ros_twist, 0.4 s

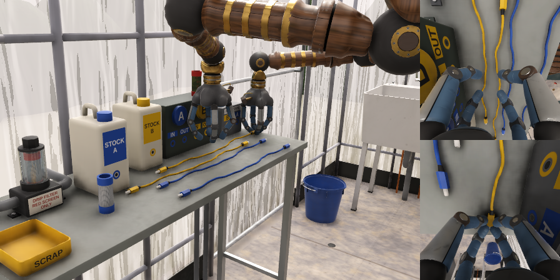R 737 -359 17, 0 0 -100, 72 -69 0, 12, tips 0 -19 177, 16 5 177, 1 13 176, -12 -4 174. L 712 -13 76, 0 0 -100, -71 -71 0, 56, tips 0 38 179, 38 0 179, 0 -38 179, -38 0 179. Base. Camera -87 1067 462, 57 -77 -29, -80 -60 2

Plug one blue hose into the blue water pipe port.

right_twist: {linear: {x: -0.002, y: -0.011, z: 0.019}, angular: {x: 0.00, y: 0.00, z: 0.00}}
right_gripper: {position: 0.000}
right_thumb: {thumb_x: 0.000, thumb_y: 0.005, thumb_z: -0.002}
right_index: {index_x: -0.008, index_y: -0.008, index_z: -0.005}
right_middle: {middle_x: 0.000, middle_y: -0.005, middle_z: -0.005}
right_ring: {ring_x: 0.003, ring_y: 0.004, ring_z: -0.003}
left_twist: {linear: {x: 0.000, y: 0.000, z: 0.000}, angular: {x: 0.00, y: 0.00, z: 0.00}}
left_gripper: {position: 0.056}
left_thumb: {thumb_x: 0.000, thumb_y: 0.000, thumb_z: 0.000}
left_index: {index_x: 0.000, index_y: 0.000, index_z: 0.000}
left_middle: {middle_x: 0.000, middle_y: 0.000, middle_z: 0.000}
left_ring: {ring_x: 0.000, ring_y: 0.000, ring_z: 0.000}
cmd_vel: {linear: {x: 0.000, y: 0.000}, angular: {z: 0.000}}
